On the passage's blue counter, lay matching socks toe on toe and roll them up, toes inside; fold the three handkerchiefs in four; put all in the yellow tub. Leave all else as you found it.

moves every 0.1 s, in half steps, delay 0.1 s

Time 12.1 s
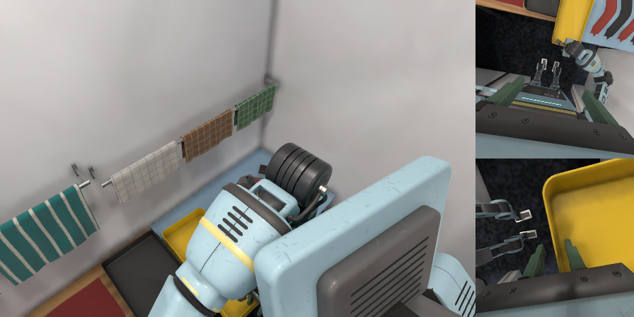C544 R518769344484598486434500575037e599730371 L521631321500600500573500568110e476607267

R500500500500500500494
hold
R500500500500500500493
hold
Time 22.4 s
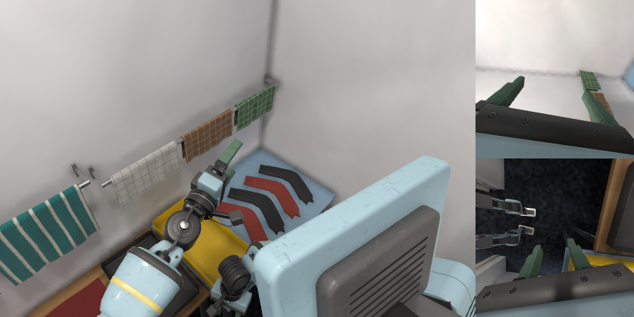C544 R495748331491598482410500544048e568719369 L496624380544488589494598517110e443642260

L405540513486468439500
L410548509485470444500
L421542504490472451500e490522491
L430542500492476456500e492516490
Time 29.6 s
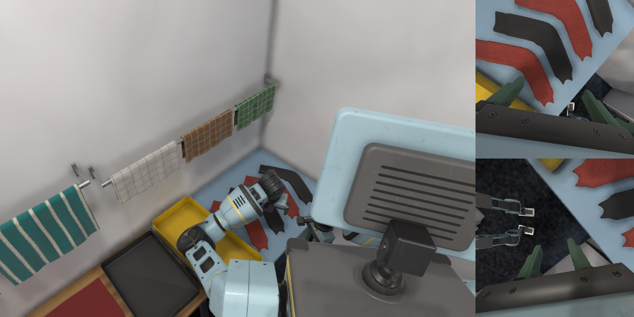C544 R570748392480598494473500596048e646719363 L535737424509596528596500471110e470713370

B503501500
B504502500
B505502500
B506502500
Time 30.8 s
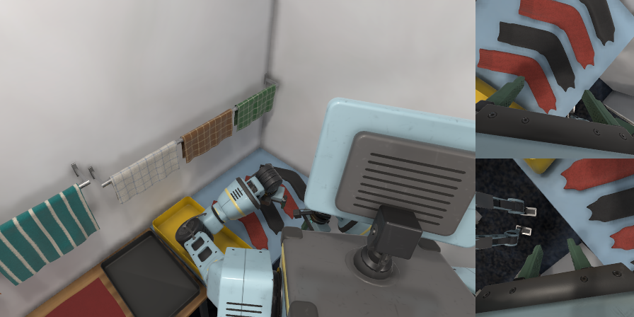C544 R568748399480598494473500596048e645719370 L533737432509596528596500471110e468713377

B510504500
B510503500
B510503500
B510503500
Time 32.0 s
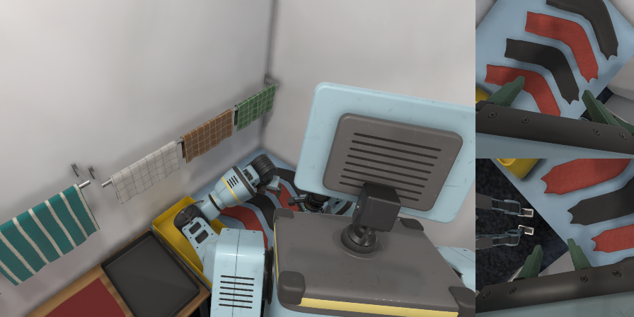C544 R565748413480598494473500596048e641719383 L530737445509596528596500471110e465713390

B506502500
B506502500
B506502500
B505502500
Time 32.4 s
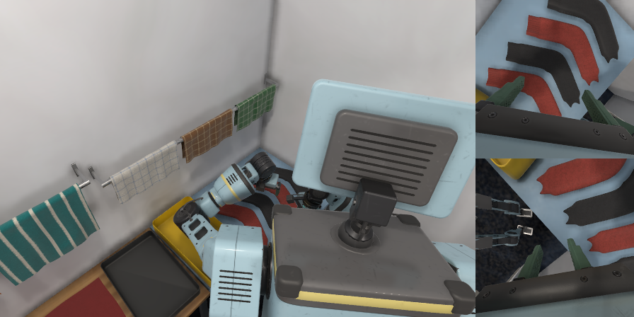C544 R564748415480598494473500596048e641719386 L529737448509596528596500471110e464713393

B504501500
hold
B501500500
hold
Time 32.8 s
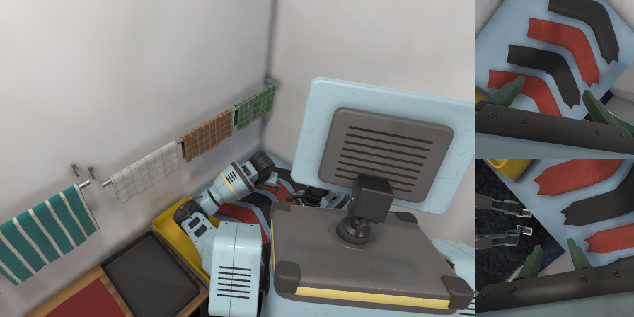C544 R564748417480598494473500596048e640719388 L529737449509596528596500471110e464713395

hold
hold
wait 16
B501499500
B507494498
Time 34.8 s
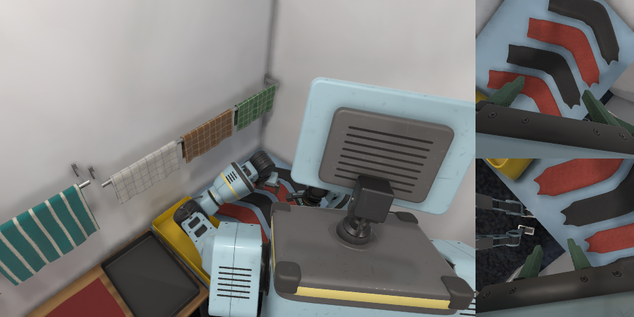C544 R564748417480598494473500596048e640719388 L529737449509596528596500471110e464713395

B517486495
B527478492
B533473490
B534472490
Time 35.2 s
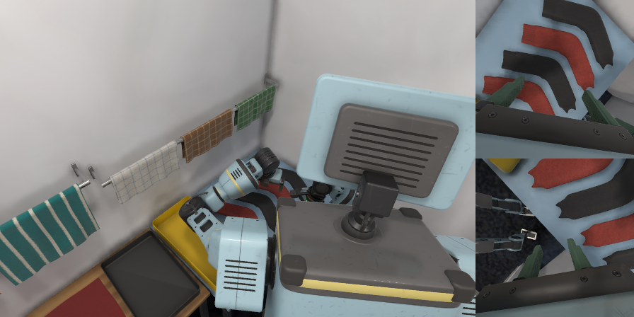C544 R570748422480598495474500597048e647719393 L536737455509596528595500469110e471713402

B530475492
B522481494
B511491497
hold
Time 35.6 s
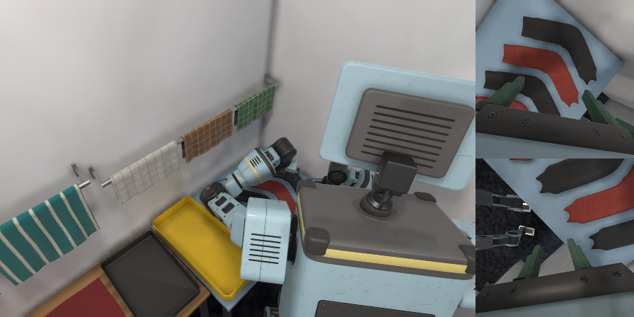C544 R586748435480598495477500597048e661719403 L552737468510596527594500467110e485713416

hold
hold
hold
hold
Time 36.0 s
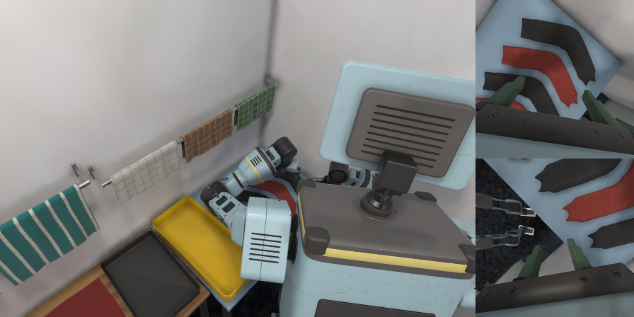C544 R585748434480598495477500597048e661719403 L551737468510596528594500467110e485713417

hold
hold
hold
hold
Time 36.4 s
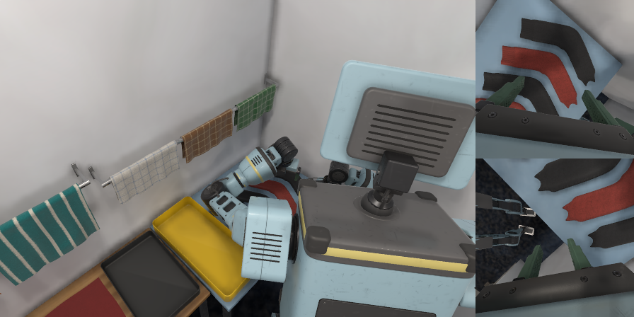C544 R586748435480598495477500597048e661719403 L552737468510596527594500467110e485713417

R479510518501498497500 L475518521498498501489
R455520536501496496500 L450534540496496501479
R447524543501496496500 L438542548494496502500
R450524540503496497500 L443540545494496502488
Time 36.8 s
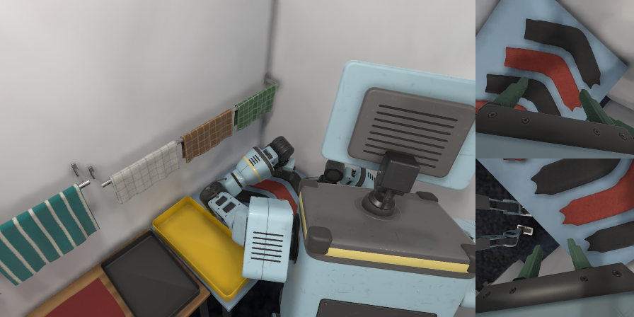C544 R581750438482598495475500597048e656718405 L547740473509596526595500468090e483713416

R457524536503494497500 L450538540494496502500
R460522532503494497500 L455536536496494501489
R464520531503496495500 L457536536496494501500
R467522528503496495500 L458536533496496501489
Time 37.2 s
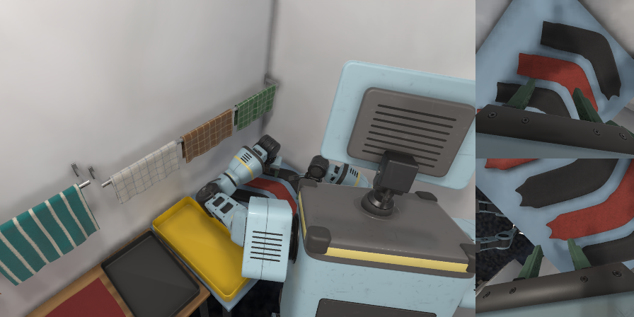C544 R572755446485599496471500596048e644715408 L536749481507597522596500471067e481712415

R474520522501496496500 L465532529496496501500
R480520517501496497500 L470532523494496502490
R487520513503496497500 L477530520494496502500
R492520509503496497500 L480530517496496501500
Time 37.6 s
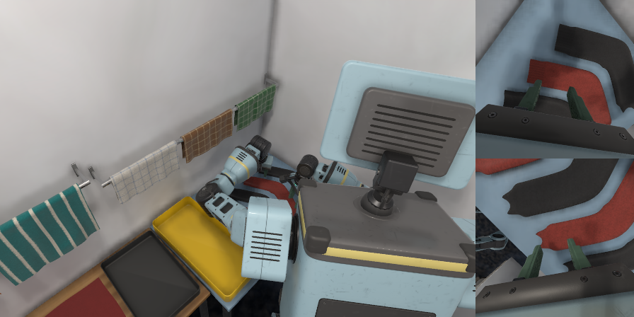C544 R566760451488599496469500595048e635712409 L528756488505598519597500474046e481712415

R497518503501496497500 L486528515498496501500
R500518500 L487528513
R499518498500500500500 L489526512
R500518500 L491526510
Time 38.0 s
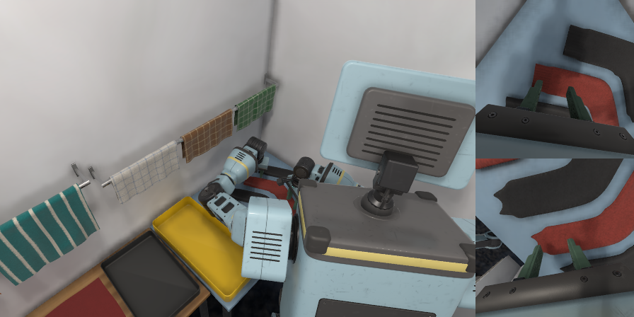C544 R565764452490599496466500594048e632712409 L524762491504599517597500477046e483713416

R500518500 L494526506
R500516500 L497522503
R500510500 L499514503
hold
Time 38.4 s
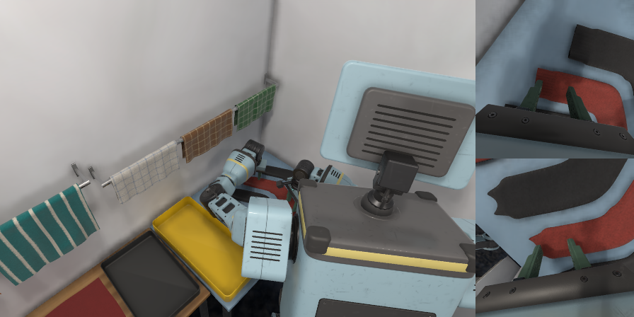C544 R565768452490599496466500594048e631714408 L523768492504599517597500477046e484714415

L500500500
hold
R500502500
R500510500 L500510500
R500520500e500500500 L500520500
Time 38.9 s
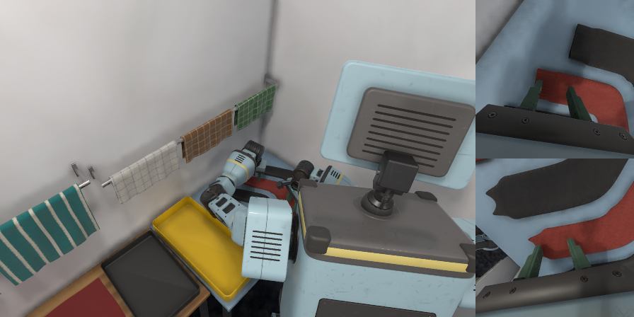C544 R565768452490599497466500594048e631714408 L523768493504598517597500477046e484714415

R500522500 L500522500
R500516500 L500518500
R499512498 L500514500
R500510500 L500510500
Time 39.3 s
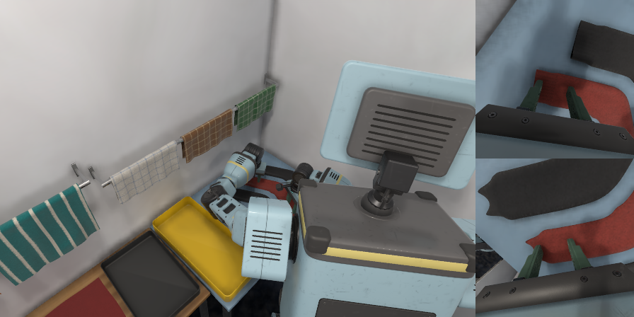C544 R565772452490599497466500594048e631714407 L523772493504598517597500477046e485716415

R500508500500500500497 L500508500
R500508500500500500496
L500504500
hold
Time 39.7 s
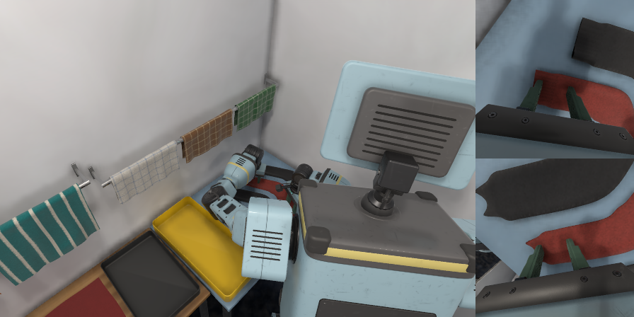C544 R564773452490599497466499594044e631714407 L522774493504598517597500477046e486716415

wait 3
R502506499 L500502500500500500497
R502504499498500501496 L500504500500500500505
L502504499500500500505
R500504500498500501497
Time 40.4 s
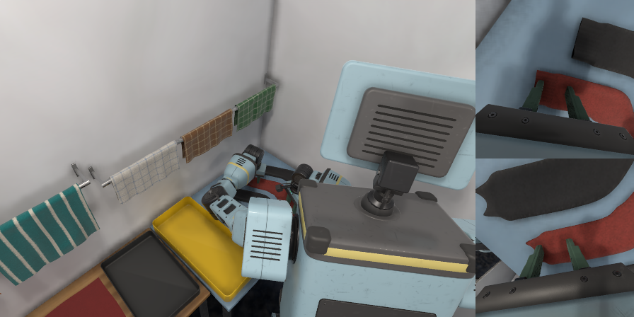C544 R564773452490599497466499594040e631714407 L522774493504598517597500477041e486716415

hold
R500504500499500498496 L502504499499500498496
R501504502
R499504504500500500496 L504504499500500500496
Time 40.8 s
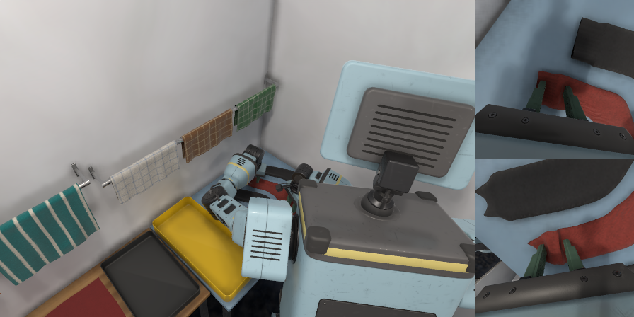C544 R564773452490599497466500594034e631714407 L523774492504598517597500477035e486716415

R498504507 L506504500
R498504507500500500496 L508504499498500501496
R498504507 L510504499
R499504509500500500496 L509502497500500500496
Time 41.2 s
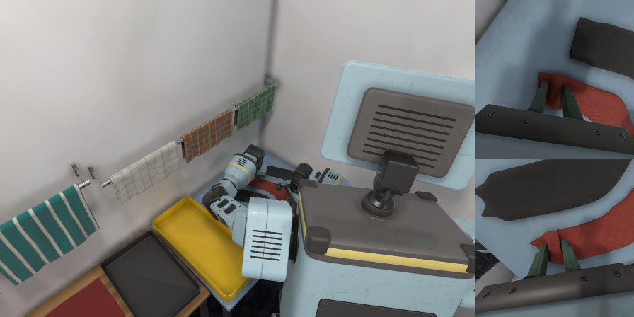C544 R564773453490599497466499594026e630714407 L524774492504598517597500477027e486716415

R497504510 L509502497
R497504510498500501496 L506504498499500498496
R497504510 L508504499
R499504509500500500496 L508502499500500500496
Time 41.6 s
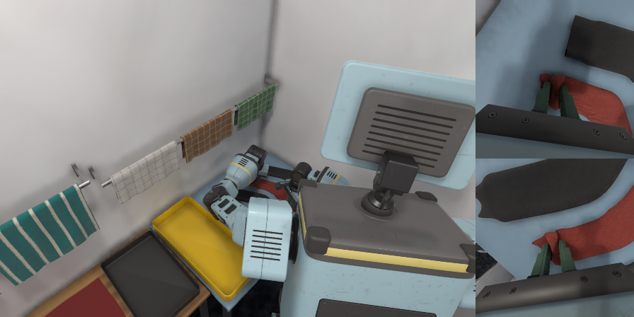C544 R563773455490599497466500594017e628713408 L526774492504598517597500477019e487717415

R498504507 L508502499
R499504504500500500496 L506504498500500500496
R499504504
L500502500500500500497
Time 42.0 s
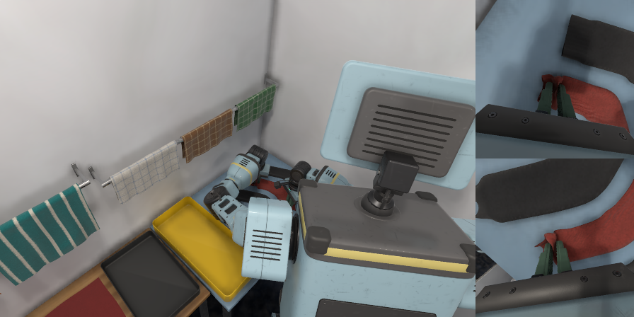C544 R563773456490599497466500594009e626712408 L527774492504598517597500477011e488717415

hold
R501504502500500500497 L500504500500500500497
hold
R501504502500500500503 L500504500500500500503
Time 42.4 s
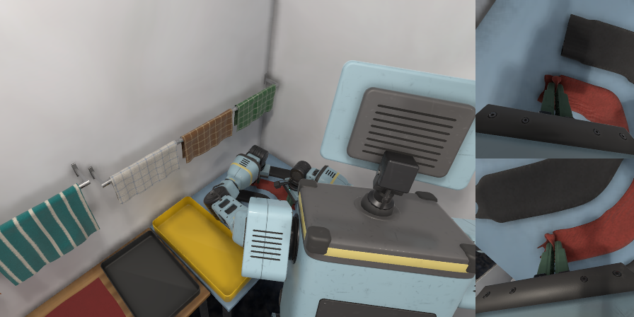C544 R563773456490599496466500594004e626712408 L527774491504598517597500477004e488717415

R501504502500500500497 L500504500498500501497
L500504500497500499497
hold
L500504500500500500500
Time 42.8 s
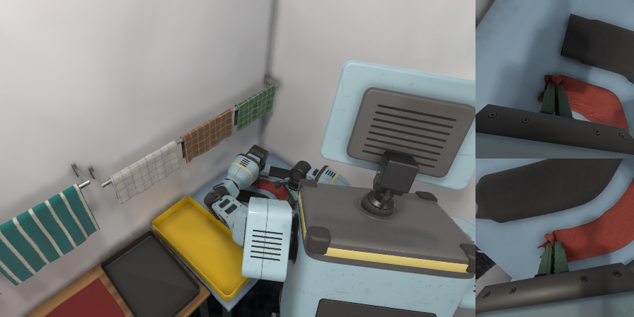C544 R563773457490599497466500594003e626712408 L527774491504599517597500477004e488717415

hold
R501504502500500500505 L500504500500500500505
hold
R501504502500500500505 L500504500500500500505
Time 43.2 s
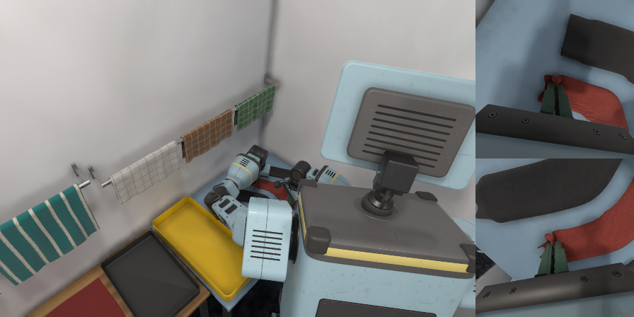C544 R563773457490599497466500594003e626712408 L527774491504598517597500477004e488717415

hold
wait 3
R500484500 L500482500
R502462499 L500462500
R503450501 L500448500e486478509
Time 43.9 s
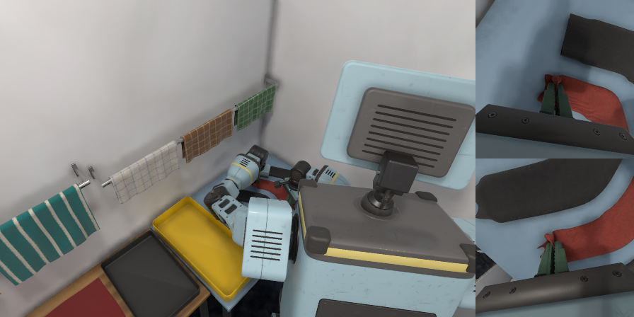C544 R563772457490599496466500594003e626711408 L527773491504599517597500477004e487717415

R500452500 L501452497
R499456498499500498500 L502454499
R501460497 L500460500
R502462499 L502462499
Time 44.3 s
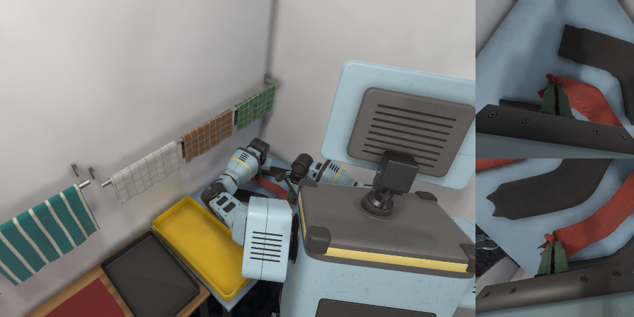C544 R563762457490599497466500594003e628709410 L528763491504598517597500477004e485713417

R502466499 L501466497
R502470499 L503470497
R501474497e509488508 L501474496
R498478494e506490506 L500478494498500501500
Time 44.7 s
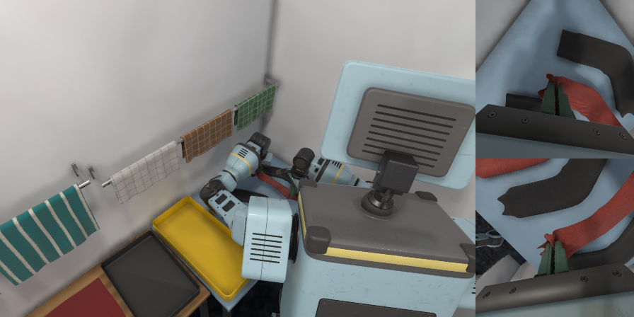C544 R563755456490599497466500594003e630706411 L528756491504598517597500477004e484711418

R495482491e503494503 L495482491496500501500
R489482485499500503500 L489484485496500501500
R484482478 L484484478496500499500
R478484472 L478484472496500499500
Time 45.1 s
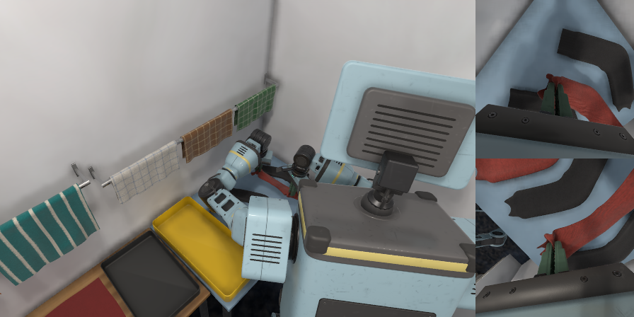C544 R562750455490599496466500594003e630705412 L527750489503599515597500477004e482709418

R472484467499500503500 L474486467496500501500
R468486462 L468488462496500501500
R467488458 L465488459496500501500
R464490455e484500497 L461490454494500502500
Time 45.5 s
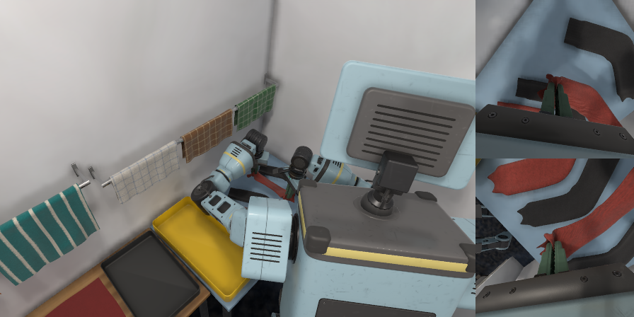C544 R557746448488599496466500594003e629706411 L521747482503599513597500477004e476709414

R461492452e488490502 L459494453
R457494449499500503500e485492499 L455496450496500499500
R461496452 L459498453496500499500
R475498469 L475498470496500501500
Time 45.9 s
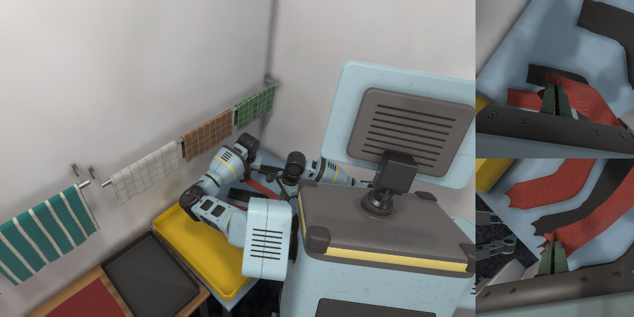C544 R548744438487599496467500594003e625705411 L513745472502599510597500477004e466708406

L492502488
L500500500
hold
hold
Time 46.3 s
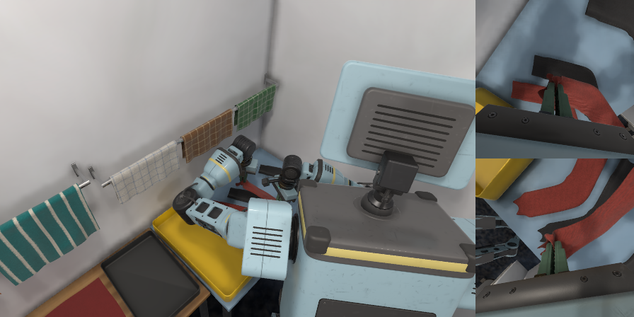C544 R545744434487599495467500594003e623706410 L509745468502600508597500477004e463707403

hold
hold
hold
hold
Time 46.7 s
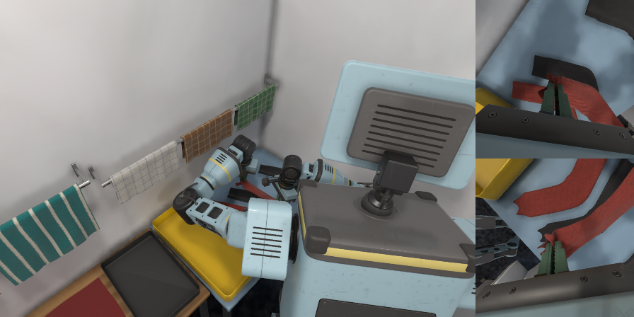C544 R545744434487599495466500594003e623706410 L509745468502600508597500477004e463707403

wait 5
L503500501 B500500501
R504500501500502500500 L508500504500502500500 B500500503
R509500501 L510500505 B500500505
R512502504500504500500 L515500508500502500500 B500500508
R515502506500504500500 L520500510500504500500 B500500511
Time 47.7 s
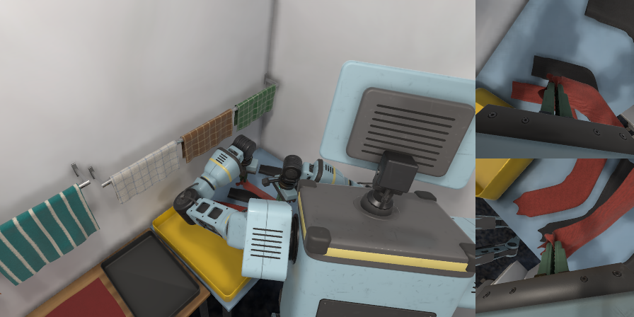C544 R545744433487599495467500594003e623706411 L510745468502600508597500477004e463707403

R517500507500504500500 L523500513500506500500 B500500513
R519500506500506500500 L526500514500506500500 B500500514
R523500507500508500500 L530500515500506500500 B500500516
R526500508500508500500 L536500518500508500500 B500500518
